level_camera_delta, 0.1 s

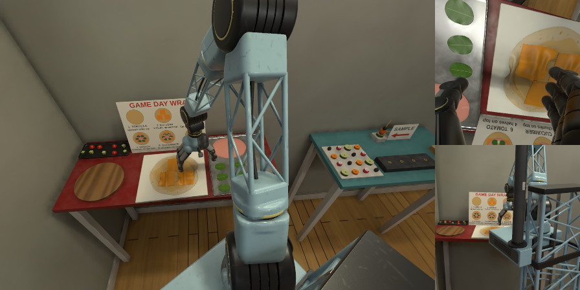R -99 741 631, -3 100 0, -97 -3 -26, 139, tips 0 -83 176, 30 79 178, 0 80 178, -30 79 178. Base. Camera 839, 0 71 71, 100 0 0

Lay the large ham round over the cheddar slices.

R533500537501483497483t500508500i500490500m500490500r500490500 B500500500
